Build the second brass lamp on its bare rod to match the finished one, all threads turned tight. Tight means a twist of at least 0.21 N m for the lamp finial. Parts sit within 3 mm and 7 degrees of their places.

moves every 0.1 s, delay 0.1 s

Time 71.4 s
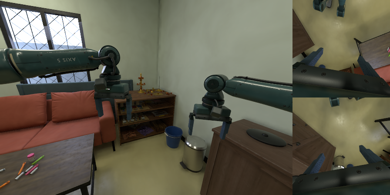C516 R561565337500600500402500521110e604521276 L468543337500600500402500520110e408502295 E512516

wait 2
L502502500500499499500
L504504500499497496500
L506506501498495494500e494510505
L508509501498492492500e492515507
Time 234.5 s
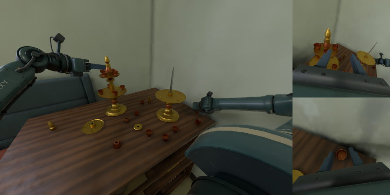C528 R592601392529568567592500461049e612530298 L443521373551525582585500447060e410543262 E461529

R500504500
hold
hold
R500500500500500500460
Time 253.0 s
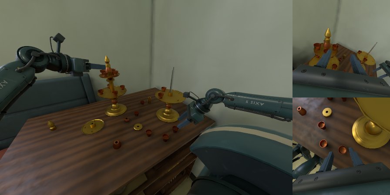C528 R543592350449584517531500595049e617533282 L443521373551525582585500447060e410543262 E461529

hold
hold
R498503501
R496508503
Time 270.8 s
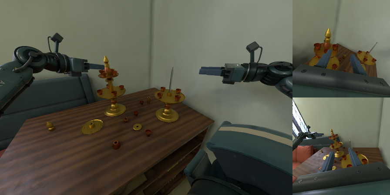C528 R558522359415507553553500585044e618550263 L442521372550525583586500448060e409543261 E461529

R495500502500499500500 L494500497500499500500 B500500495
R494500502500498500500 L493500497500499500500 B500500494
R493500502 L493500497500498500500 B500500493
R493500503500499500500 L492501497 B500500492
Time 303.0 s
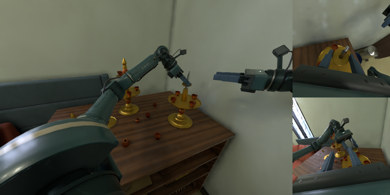C527 R569523350425507565566500575044e598537242 L557544380572568490487500401051e462544352 E549527

L499510500
hold
L500502500
hold
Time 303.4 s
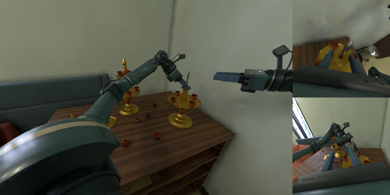C527 R569523350425507565566500575044e598537242 L557548380573568490487500401051e461546352 E549527

hold
L500502500500500500512
L500501500
L498497500
L495490500
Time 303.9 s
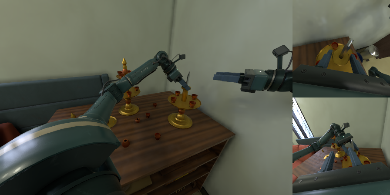C527 R569523350425507565566500575044e598538242 L557548380573568490487500401056e461546352 E549527

L488484502
L479481503
L468483504500498500500
L460490503500495500486
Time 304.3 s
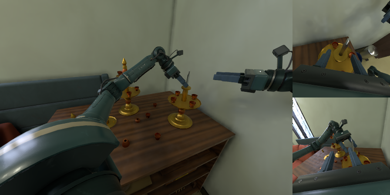C527 R569523350425507565566500575044e598537242 L552542381573568490487500401063e458544352 E549527

L458507501500489500500
L459523498500485500500
L460531496500483500500
L460532495500482500500
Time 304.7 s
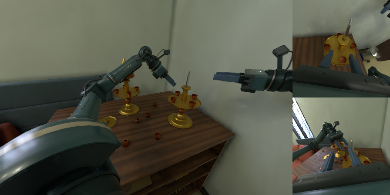C527 R569523350425507565566500575044e598537242 L535545381573568501501500400049e439545348 E549527

L460533494500482501500
L460533495499482501500
L460534495499482500500e458484464
L460533495500482500500
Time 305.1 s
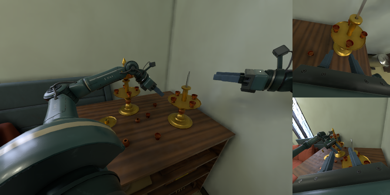C527 R569523350425507565566500576044e598537242 L518559379570568521528500404049e416541334 E549527

L459533495500482500500
L459533495500482501500
L459533495500482501500
L461533495500483501500
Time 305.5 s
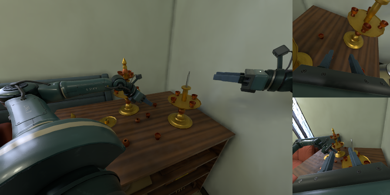C527 R569523350425507565566500576044e598537242 L501573377562568539553500415049e402533318 E549527

L466532496500485501500e488492477
L472531498500487500500
L484528501500491500500
L494524502
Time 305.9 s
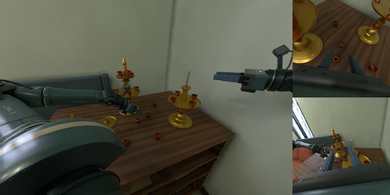C527 R569523350425507565566500575044e598537242 L486587375552568552571500429049e397529308 E549527

L499517503
L500511503500499500500
hold
hold
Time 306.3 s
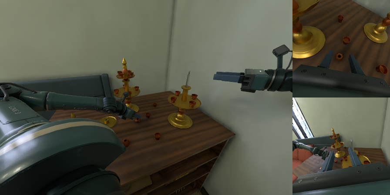C527 R569523350425507565566500575044e598537242 L485594376550568554573500432049e398532310 E549527

hold
hold
L501504502
L503508504
L504514505
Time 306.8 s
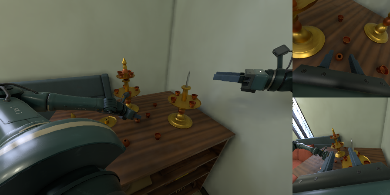C527 R569523350425507565566500575044e598537242 L485595376550568554574500432049e398532311 E549527

L504519505
L502520503
L501517501
L500512500500500501500
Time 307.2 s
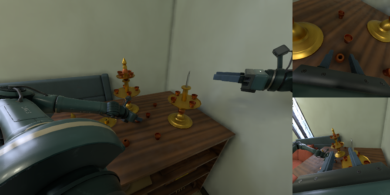C527 R569523350425507565566500575044e598537242 L487601378550568554574500432049e400535315 E549527

L500508500
hold
L500501500
L500500500
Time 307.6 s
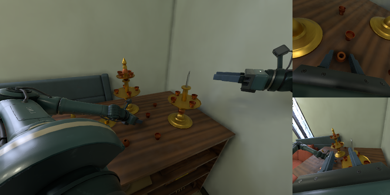C527 R569523350425507565566500575044e598537242 L487606378549568554573500432049e400537316 E549527

L500500500500500500460
L500500500500500500460
L500500500500500500460
L500500500500500500465
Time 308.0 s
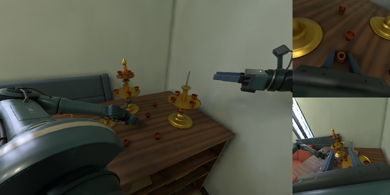C527 R569523350425507565566500575044e598537242 L487606378549568554574500432035e400537316 E549527

hold
hold
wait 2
L500494500
L501487500
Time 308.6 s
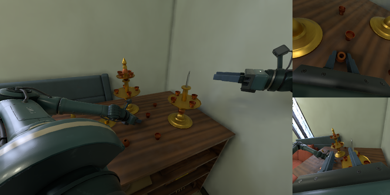C527 R569523350425507565566500575044e598537242 L487606378549568554574500432031e400537316 E549527

L503475499
L508465499
L518458497
L527456496500501499500
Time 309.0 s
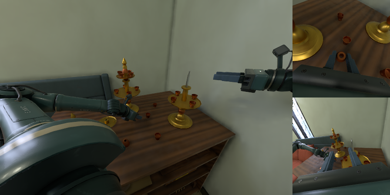C527 R569523350425507565566500575044e598537242 L488596378549568554574500432031e400534314 E549527

L533455495
L534455495
L534455495500501500500
L533456496
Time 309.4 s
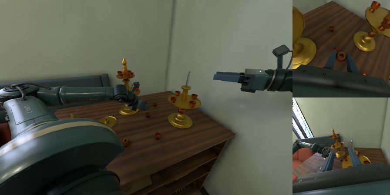C527 R569523350425507565566500575044e598537242 L501578376550568553573500432031e404536321 E549527

L534455495500501499500
L534457495
L534457495
L533457495500501500500
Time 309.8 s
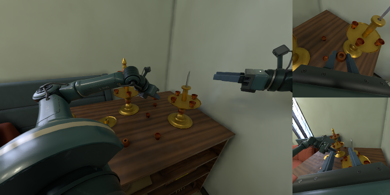C527 R569523350425507565566500575044e598537242 L515559374551568553572500430031e416541334 E549527

Re500499500 L533456495e551500530
L534456495500501500500e553494525
L534457497
L535458500500501500500
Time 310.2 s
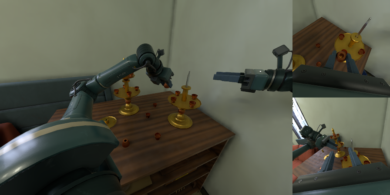C527 R569523350425507565566500575044e598537242 L529540372551568552571500430031e437542347 E549527

L536461506500502499500
L537463511500502499500
L535469515500502500500
L531476516501502500500
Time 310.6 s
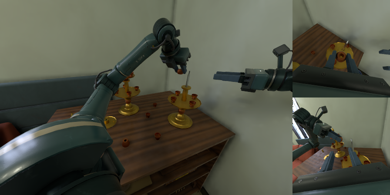C527 R569523350425507565566500575044e598537242 L544523374552569550569500428031e460535352 E549527

L526484516
L520492513501501499500
L511500507
L503505503
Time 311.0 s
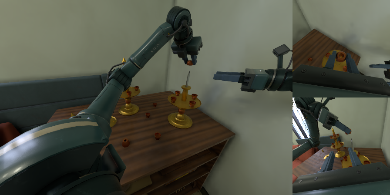C527 R569523350425507565566500575044e598537242 L555515381553569549568500426031e472529351 E549527

L500505501
hold
hold
hold
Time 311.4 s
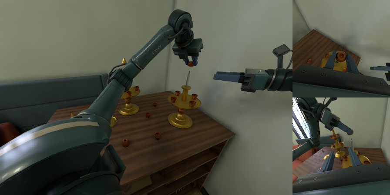C527 R569523350425507565566500575044e598537242 L556517381554568549568500426031e472530351 E549527

L500504501
L500509502
L500513502
L500514501
L500515501
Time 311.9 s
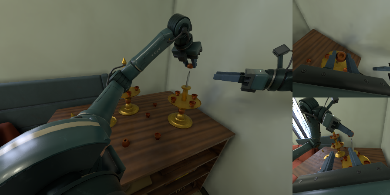C527 R569523350425507565566500575044e598537242 L556520382554568550568500426031e471532352 E549527

L500515500
L499514500
L500514499
L500517500
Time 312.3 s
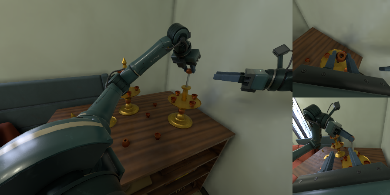C527 R569523350425507565566500575044e598537242 L557526382554568549568500426031e469535352 E549527

L500520500
L500525500
L500527500
L500524500
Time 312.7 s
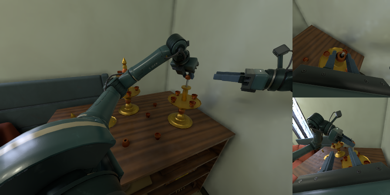C527 R569523350425507565566500575044e598537242 L557535382554568549568500426031e465540353 E549527

L500519500
L500513500
L500509500
hold
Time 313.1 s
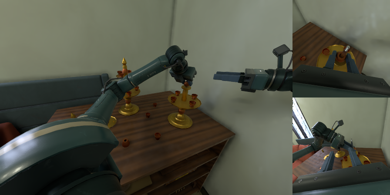C527 R569523350425507565566500575044e598537242 L557544382554568549567500426031e463544353 E549527

hold
hold
L500502500500500500512
L500501499
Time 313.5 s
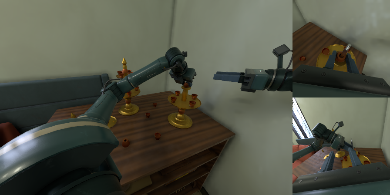C527 R569523350425507565566500575044e598537242 L557544382554568550567500426031e462544353 E549527

L498495498
L496488496
L491483492
L485481487
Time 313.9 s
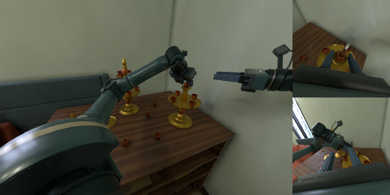C527 R569523350425507565566500575044e598537242 L556543381554568550567500426043e462544352 E549527

L475482483500501500500
L465485481500504500500
L456495486500508500500e451498491
L450505492499512500500
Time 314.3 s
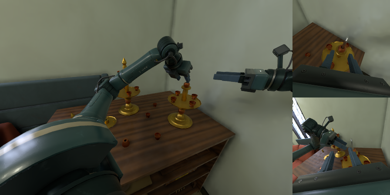C527 R569523350425507565566500575044e598537242 L548536375555568549566500425043e454541352 E549527

L446510496499514500500
L445511498500515500500
L445511498500515500500
L445511498500515500500
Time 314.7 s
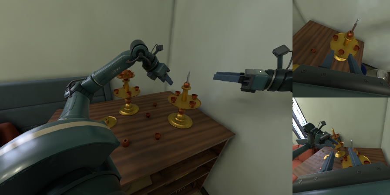C527 R569523350425507565566500575044e598537242 L524539372563568537550500414043e427542342 E549527

L446512498500514500500
L446514499500514500500e459494455
L446517499500513501500e469499460
L447519499500513501500e476503465
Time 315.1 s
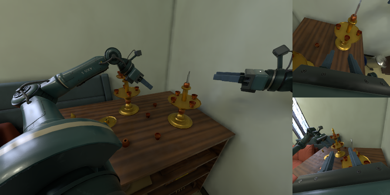C527 R569523350425507565566500575044e598537242 L501545371570568523531500405043e405538322 E549527

L448522500500512501500
L449524500500511500500
L450527501500510501500
L451529502501509501500
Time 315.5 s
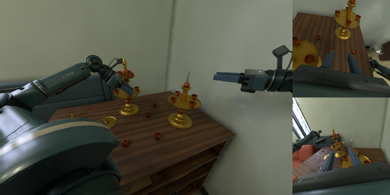C527 R569524350425507565566500575044e598537242 L479554370573568510515499401043e396540308 E549527

L453531502500508501500
L453533502500507501500e495509489
L455535503500507501500
L458536504500506501500
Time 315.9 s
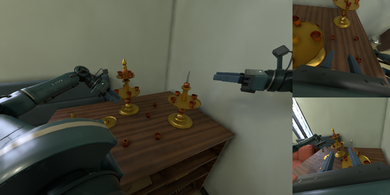C527 R569524350425507565566500575044e598537242 L458567371573568502503500400043e393543301 E549527

L461535504500505501500
L465531503500504501500
L472525503
L478520502500502501500
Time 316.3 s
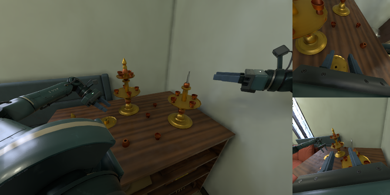C527 R569523350425507565566500575044e598537242 L441581372573568496495500400043e393545301 E549527

L485514501
L491508501500501500500
hold
hold
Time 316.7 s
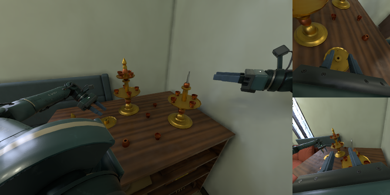C527 R569523350425507565566500575044e598537242 L434588373573568494493499400043e393546302 E549527

hold
R500502500 L500503500e500506499
R500509500e500510500 L500509500e500512500
R500515500e500516500 L500515500e500516500
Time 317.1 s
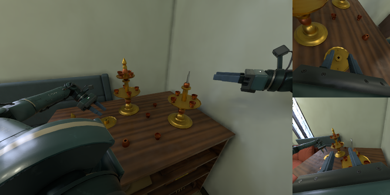C527 R569523350425507565566500575044e598537242 L434588373573568494493500400043e393546302 E549527

R500517500e500517500 L500517500e500517500
R500512500e500513500 L500513500e499513501
R500505500 Le500506500
hold
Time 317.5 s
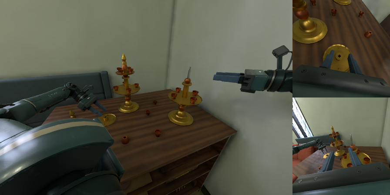C527 R569523350425507565566500575044e598537242 L434588373573568494493499400043e393547302 E549527

hold
hold
L502503500
L504507501
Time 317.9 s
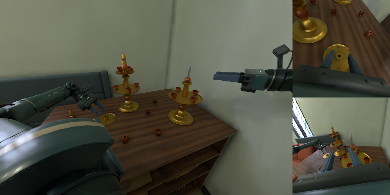C527 R569523350425507565566500575044e598537242 L434588373573568494493499400043e393547302 E549527

L507513501
L508518501
L505519500
L501517500
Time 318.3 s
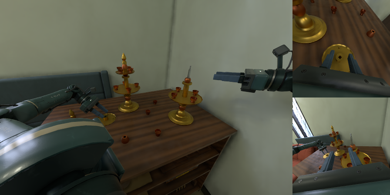C527 R569523350425507565566500575044e598537242 L437593373573568494493499400043e393547302 E549527

L499512501
L500507501
L500503500
hold
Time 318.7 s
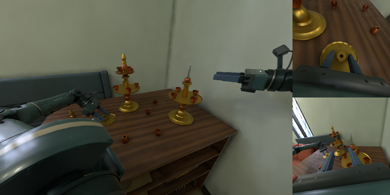C527 R569523350425507565566500575044e598537242 L437598373573568494493499400043e394548303 E549527

L500500500501500501460
L500500500500500501460
L500500500500500500460
L500500500500500500467
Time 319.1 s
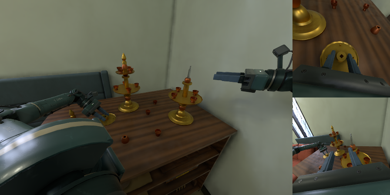C527 R569523350425507565566500575044e598537242 L437599373573568495492500400037e394548303 E549527

hold
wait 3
R500498500 L500498500
R500492500e500492500 L500492500e500494499
R500484500e500484500 L500484500e500487499
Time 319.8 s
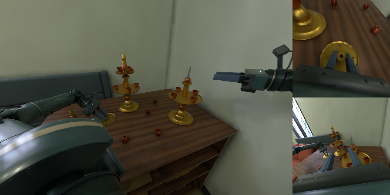C527 R569523350425507565566500575044e598537242 L437598373573568494492500400027e394548303 E549527

R500482499e501481500 L500481500e500482500
R500488500e501487499 L499485500e499486501
L500492500500500499500
L500497500
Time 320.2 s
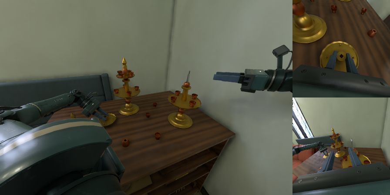C527 R569523350425507566566500575044e598537242 L437599373572569494493500400027e394549303 E549527

hold
hold
hold
L500493500
